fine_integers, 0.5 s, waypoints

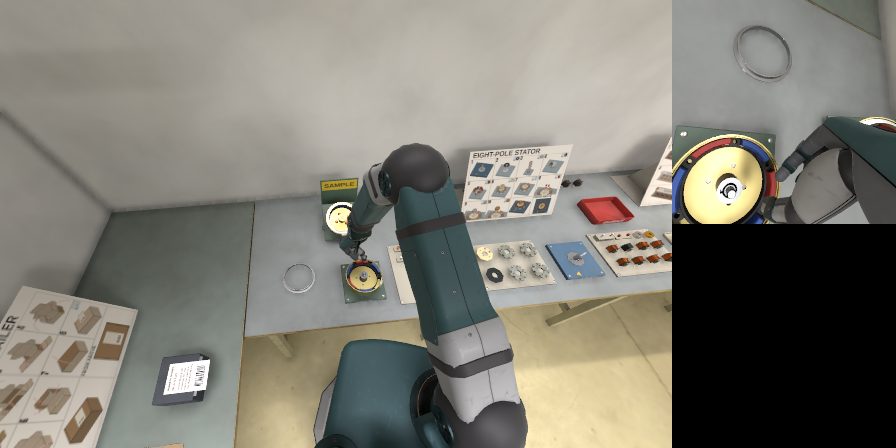R 461 217 913, -7 -51 -86, 31 80 -51, 11, tips 15 28 124, 15 65 125, 6 44 74. Base. Head 14 55. Camera 9 190 1758, 56 14 -82, 24 -97 0
46116,21726,91296,4993,29684,-8401,1070,1513,2843,12395,1527,6452,12543,603,4373,7384,0,0,0,2437,9593

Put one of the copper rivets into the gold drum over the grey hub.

54096,13194,89243,15546,26764,-3613,499,1534,3362,12250,1560,5859,12384,620,4359,7241,0,1,4,2430,9591
